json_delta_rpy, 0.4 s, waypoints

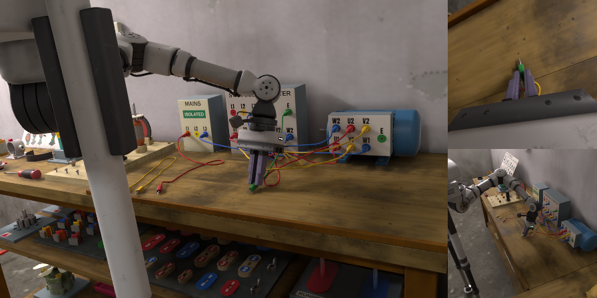R 554 -265 25, -32 16 -94, 45 89 0, 9. Base. Camera -287 -426 343, 93 26 -26, 24 -97 -11

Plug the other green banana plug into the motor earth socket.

{"arm": {"position": {"x": 0.4, "y": -1.9, "z": 42.3}, "rotation": {"roll": 4.1, "pitch": 8.4, "yaw": -13.9}, "grip": 0.00}}
